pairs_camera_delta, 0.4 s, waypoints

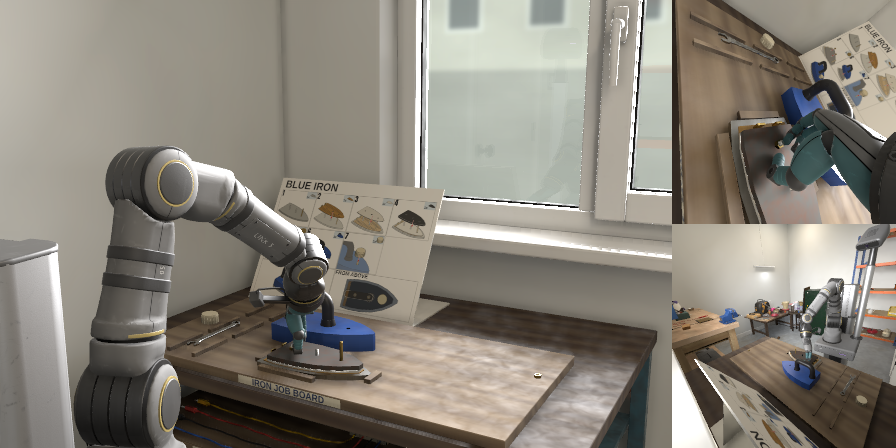R -66 221 1269, 1 98 18, -7 -18 98, 8, tips 15 25 90, 15 54 91, 5 36 62. Base. Camera 498, -1 -98 -19

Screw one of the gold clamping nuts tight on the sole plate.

position x=-3 y=-1 z=+3 rotation rx=+0.1 ry=-58.8 rz=-11.1 grip=-1 thumb thumb_x=+0 thumb_y=-1 thumb_z=+0 index index_x=+0 index_y=+1 index_z=+1 middle middle_x=+0 middle_y=+0 middle_z=+0 | base forward=+0 left=+0 turn_left=+0.0
